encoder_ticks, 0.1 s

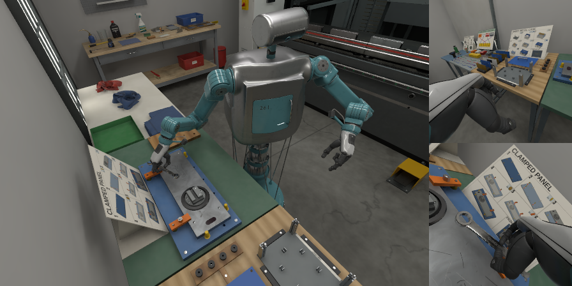R joints -23 17 58 131 23 -88 23, 211 -568 76, 1 -1 -100, 55 -83 1, 5, tips 17 32 106, 18 59 109, 7 45 63. L joints 37 41 -31 126 53 -75 53, 441 113 173, -10 -49 -87, -98 19 1, 37, tips 15 -11 124, 15 -82 126, 6 -44 74. Torso joints 366. Base. Camera 962 -417 828, -75 11 -65, 20 98 -7
1790,2240,2705,3543,2308,1043,2305,5,17,32,106,18,59,109,7,45,63,2465,2519,1690,3481,2653,1198,2651,37,15,-11,124,15,-82,126,6,-44,74,366,0,0,2048

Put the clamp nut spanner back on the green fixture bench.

1783,2188,2777,3544,2226,1016,2382,0,17,36,101,19,53,106,7,45,63,2465,2519,1690,3481,2652,1197,2651,37,15,-11,124,16,-81,126,6,-44,75,366,0,0,2048
